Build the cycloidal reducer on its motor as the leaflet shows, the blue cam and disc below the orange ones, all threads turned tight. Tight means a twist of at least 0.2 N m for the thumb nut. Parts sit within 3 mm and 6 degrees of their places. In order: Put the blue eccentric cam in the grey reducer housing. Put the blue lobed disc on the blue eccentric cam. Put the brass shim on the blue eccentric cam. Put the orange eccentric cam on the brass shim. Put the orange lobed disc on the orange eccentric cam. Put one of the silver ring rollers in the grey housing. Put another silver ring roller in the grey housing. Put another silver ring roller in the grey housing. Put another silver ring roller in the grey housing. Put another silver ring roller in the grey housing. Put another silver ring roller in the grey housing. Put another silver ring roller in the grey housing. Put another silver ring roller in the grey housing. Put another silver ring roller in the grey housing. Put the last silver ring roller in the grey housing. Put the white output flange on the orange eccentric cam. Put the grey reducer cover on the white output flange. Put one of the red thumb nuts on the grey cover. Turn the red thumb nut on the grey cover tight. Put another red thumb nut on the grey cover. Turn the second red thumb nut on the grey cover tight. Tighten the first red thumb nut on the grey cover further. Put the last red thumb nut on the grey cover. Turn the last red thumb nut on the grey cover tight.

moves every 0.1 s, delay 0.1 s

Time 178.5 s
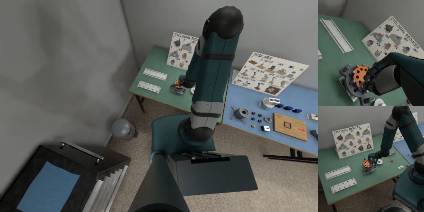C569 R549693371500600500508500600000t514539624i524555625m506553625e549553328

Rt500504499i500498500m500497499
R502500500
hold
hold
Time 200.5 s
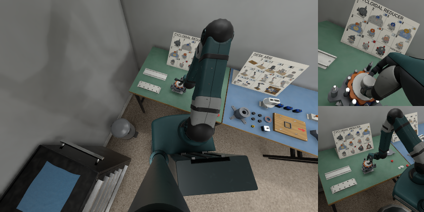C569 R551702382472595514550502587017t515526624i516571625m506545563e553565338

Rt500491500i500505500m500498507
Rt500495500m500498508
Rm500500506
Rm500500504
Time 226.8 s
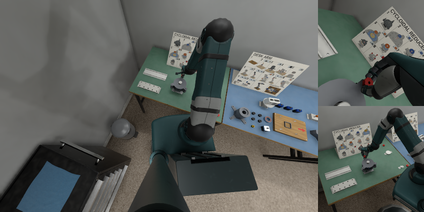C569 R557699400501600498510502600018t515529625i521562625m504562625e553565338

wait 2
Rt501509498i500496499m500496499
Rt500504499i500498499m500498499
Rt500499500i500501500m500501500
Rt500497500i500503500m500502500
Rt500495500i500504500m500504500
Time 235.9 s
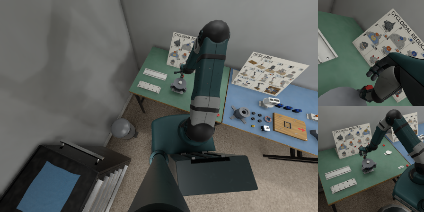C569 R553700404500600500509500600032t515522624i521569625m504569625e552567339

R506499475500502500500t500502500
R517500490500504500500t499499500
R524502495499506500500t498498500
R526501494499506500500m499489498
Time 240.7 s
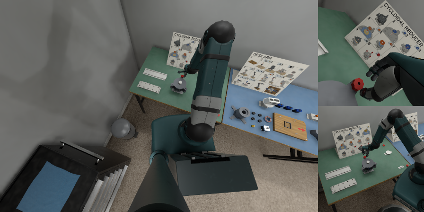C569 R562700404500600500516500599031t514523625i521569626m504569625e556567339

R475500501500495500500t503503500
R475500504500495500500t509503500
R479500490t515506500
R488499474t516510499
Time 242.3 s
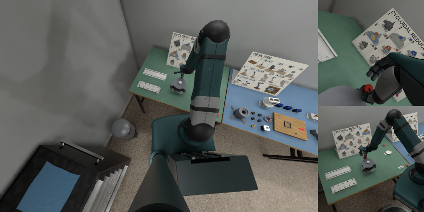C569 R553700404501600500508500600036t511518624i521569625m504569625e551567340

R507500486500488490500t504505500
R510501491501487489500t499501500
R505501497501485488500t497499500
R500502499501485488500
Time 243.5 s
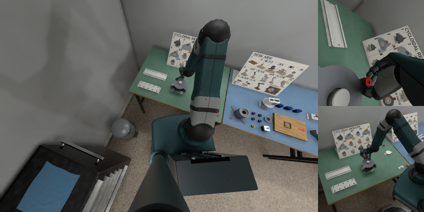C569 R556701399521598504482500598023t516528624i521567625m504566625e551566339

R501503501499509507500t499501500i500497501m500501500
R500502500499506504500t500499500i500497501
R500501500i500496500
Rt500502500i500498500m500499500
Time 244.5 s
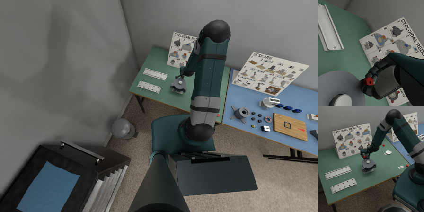C569 R556702400514599501492500600017t515531624i521562625m504564625e552567339

R501499500500505504500t503526490i499483493m500490496
R502499500500509506500t503527489
R502499500500511508500t504530487i499481492m501489495
R502499500500513509500t505534485i498479491m501487495
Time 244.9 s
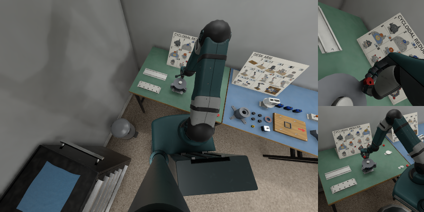C569 R556702400508600500501500600016t514531624i522561625m504564625e552567339

R503499500501515510500t506535484i498478491
R503499500502516511500t507535484
R504499499502516511500t509535484
R504499499503515510500i497480491
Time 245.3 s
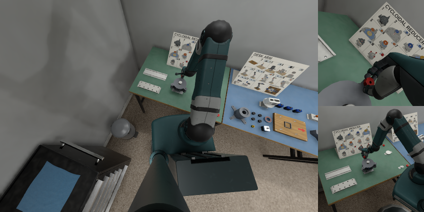C569 R556702400494600502521500598015t511532624i523559625m504564625e553567339

R503499499503515510500
R503499499504515511500t512535484m500486494
R504499499504515511500
R504499498505514510500
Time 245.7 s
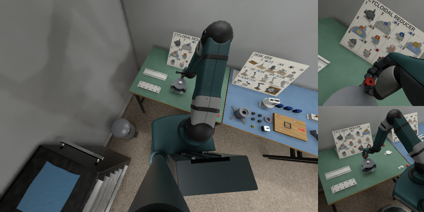C569 R556702400480598509541500591015t508533623i523559625m504565625e555567339

R504499498505513509500t516534484i497480490
R504499498504510508500
R503499499503507505500
R502498500502504503500t516534484i492482491m500484494
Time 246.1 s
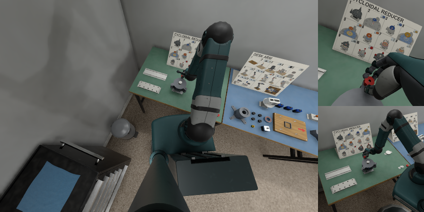C569 R557702399471594518554501584012t509534623i529556624m504565625e555568340

hold
Rt518534483i492481490m501484493
hold
R502500499500500500500
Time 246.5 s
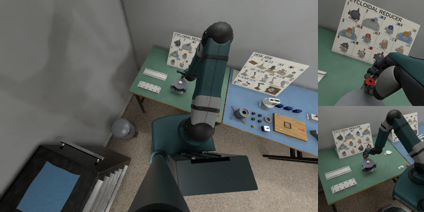C569 R557701400471594519555500583015t508533623i521560625m503566625e556568340

Rt520536483i500479491m502485494
hold
hold
Rt513531486i501482493m502487496
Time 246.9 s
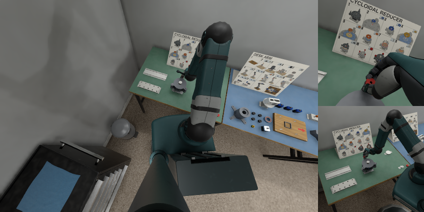C569 R556701400471594520555499584007t523539622i518558624m503565625e555569340

Rt493493503i501496498m500497499
Rt487471511i500507502m499505501
Rt487470511i500509502m499507501
Rt490475507i500508501m499506500
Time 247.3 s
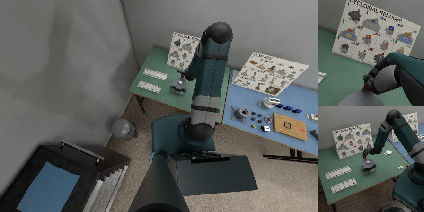C569 R557701401471593520555499583000t525548618i518559625m504565625e556569340

Rt487473504i501512500m499510500
R501504496t486474503i502511500m500506500
Rt490484501i502507500m501501500
R499500500t500499500i502501500
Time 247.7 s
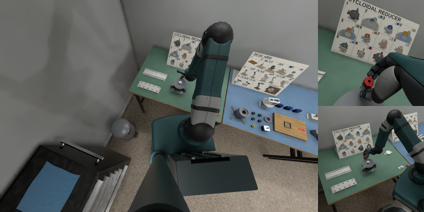C569 R557701400470594519556500583041t512518624i520573625m503574625e555568340

Rt503506500
Rt504506500i500498500
Ri500499500
Rt501502500
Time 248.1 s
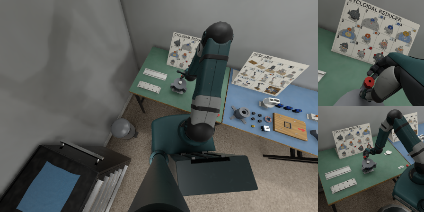C569 R556701400470594519555500583036t514521624i521572625m504572625e555569340

R501500500
R501500500499498499500
R501499500498495496500
R500499501496490492500
R499499502494484488500
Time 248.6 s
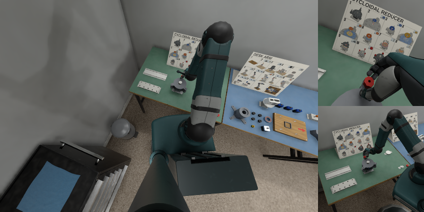C569 R557701399473595516552500586035t515522624i521572625m504572625e555568340

R498499503493480485500
R497499502494478484500
R497499501495477484500
R497499500497476484500
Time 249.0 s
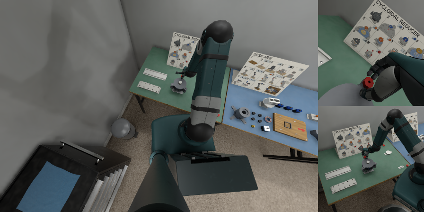C569 R557701400491600503525500597035t515522624i521572625m504572625e554567339

R496500500498476483500
R496501499500476483500
R496501499501477483500
R497501498502477483500
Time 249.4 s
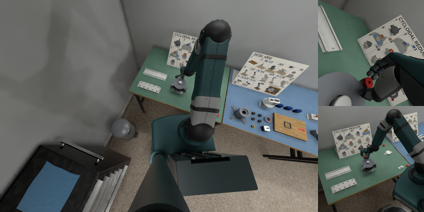C569 R557701400515599502491499600035t515522624i521572625m504572625e552566339

R497501498504478483500
R497501498505480484500
R498501498505485487500
R499500498504490491500
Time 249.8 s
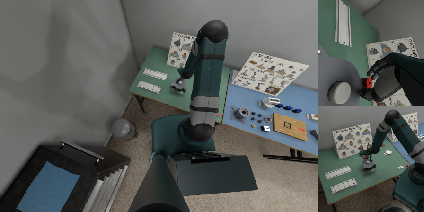C569 R556701399535593514462500593035t515522624i521572625m504572625e550567340

R499500499502495495500
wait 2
R500500500500500500500
Rt500503500i500497500m500497500
Rt500505500i500495500m500496500
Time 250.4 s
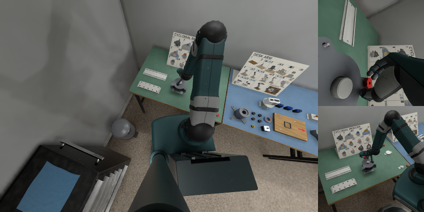C569 R556701399539590519456500590034t515522624i521572625m504572625e550568340

Rm500496500
Rt500505500i500495500m500496500
Rt500504500i500495500m500496500
Rt500504500i500495500m500496500
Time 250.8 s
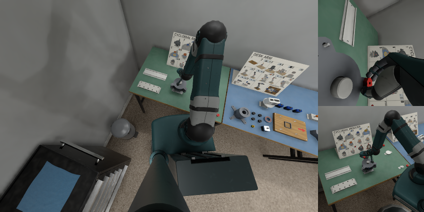C569 R556701399539590519456500590023t515528624i521566625m504567625e550568340

Rt501500500i500499500m500501500
Rt501511497i500493498m500497499
Rt503525491i499485494m501493497
Rt504536484i499477490m501488495
Rt504534484
Rt504534484i498478491m500487495
R500499501i497480492
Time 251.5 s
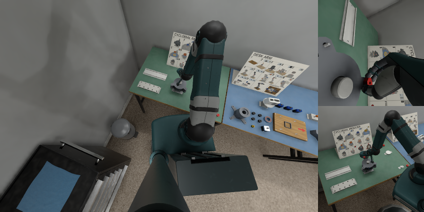C569 R556701399539590519456500590017t515532624i523561624m504565625e549568340

R500499501500502501500
R501499502499504504500t506534484
R502499502497508507500
R503499503496511509500
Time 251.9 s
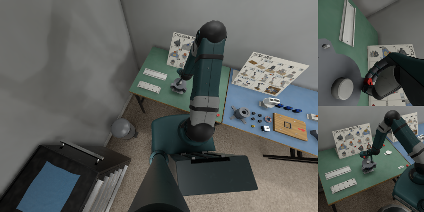C569 R556702399538591518458500591017t514531624i521561625m503565625e549568340

R503499503496514511500
R504499503496515512500
R504499503497516513500
R504499502498517512500
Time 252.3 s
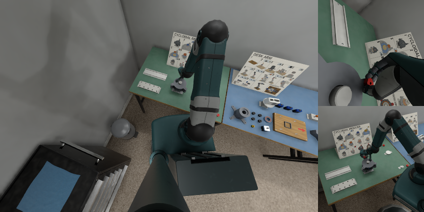C569 R556702399526596507474500597016t511531624i521560624m503564625e551567340

R505499502499517512500t511535483i499482492
R506500502499517512500
R506500501499517512500
R506500501500516511500t505531485i498485493m501487495
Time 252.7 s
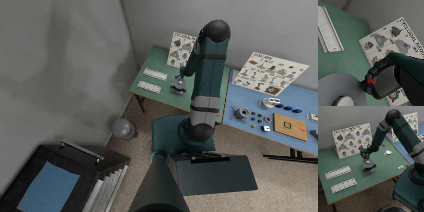C569 R556701400510599501497500600012t516534623i522557624m504565624e552567339

R506500501501513509500
R506500501501510507500
R506500500500506504500
hold
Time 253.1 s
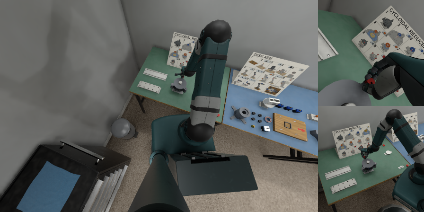C569 R556701400498600501514500599012t515534623i522556624m504565624e553567339

hold
R501500500500500500500
hold
Rm501484494
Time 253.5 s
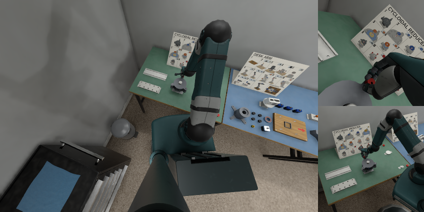C569 R555701400497600501515500599012t514534623i521556623m504566624e553567339

hold
R500500500500500500500
hold
hold
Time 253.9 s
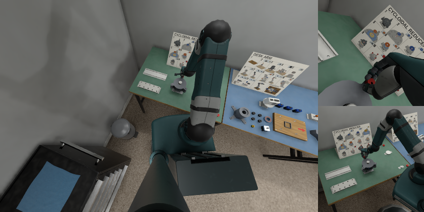C569 R555701400498600501514499599012t514534623i521556623m504566624e552567339

Rt508531485i499488494
Rt506525490i499490496m500487496
Rt502510497i499496499m500495499
Rt500499500i500501500m500501500
Rt500497500i500503500m501503500
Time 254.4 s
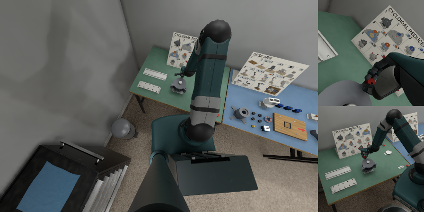C569 R555701400498600501514499599013t513533623i521556624m504566625e552567339

Rt501496500i500505500m501505500
Rt502490500i500512501m500508500
Rt501491501i499515501
Rt501494501i499511501m499501500
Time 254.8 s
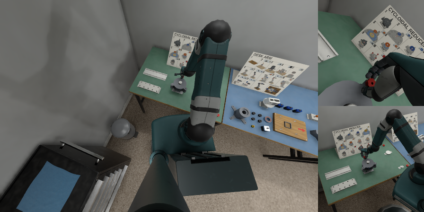C569 R555702400497600501514500599028t514526623i522565624m505573625e552567339

Ri500504501m500497501
Ri500500501
Rm500498500
Ri500499500
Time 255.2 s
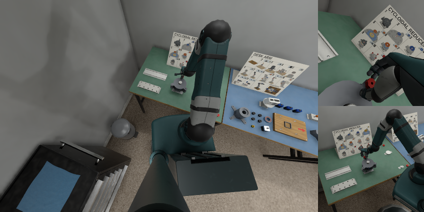C569 R555701400497600501514500599035t515522624i521572626m504572625e552567339

hold
R501500500t500498500i500501500m500502500
R503500500500501500500
R505500500500502501500
R505500500500502501500
R503499500
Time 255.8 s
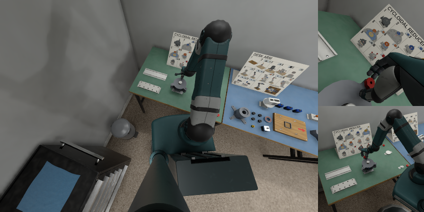C569 R556702400497600501516500599037t515520624i521572626m504573625e553567339

R501492500
R502484498
R512481486500503500500
R525482473500506500500
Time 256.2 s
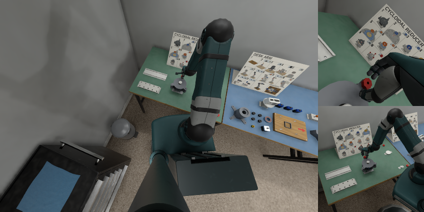C569 R557699399497600501517500599038t515520624i521573626m504573625e553564337

R535488463499509500500
R539495459499510500500
R541502457499511499500
R542505456500512499500
